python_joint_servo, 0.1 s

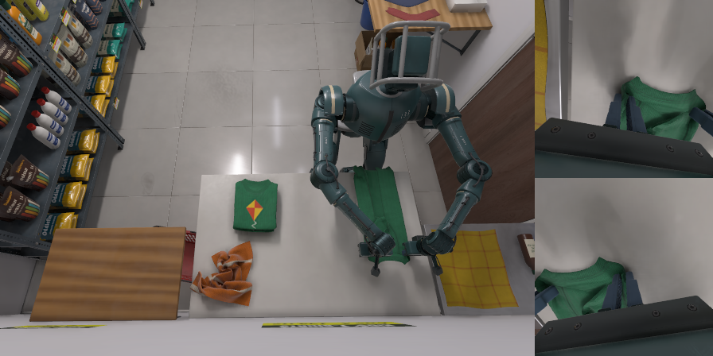R joints 94 10 -99 50 103 -83 39, 600 -70 15, 0 9 -100, 0 -100 -9, 10. L joints 92 13 -94 53 98 -85 40, 599 80 15, 1 -9 -100, 1 -100 9, 11. Torso joints 267. Base. Camera 771 -455 1182, -40 -1 -92, 1 100 -2
right.servo_j([1.642, 0.178, -1.736, 0.881, 1.794, -1.443, 0.686])
right.gripper.move(0.010)
left.servo_j([1.604, 0.218, -1.644, 0.919, 1.702, -1.478, 0.704])
left.gripper.move(0.011)
torso.move(0.267)
base.move(0.000, 0.000, 0.000)

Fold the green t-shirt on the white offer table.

right.servo_j([1.637, 0.170, -1.740, 0.869, 1.791, -1.445, 0.683])
right.gripper.move(0.007)
left.servo_j([1.600, 0.213, -1.649, 0.914, 1.696, -1.481, 0.703])
left.gripper.move(0.008)
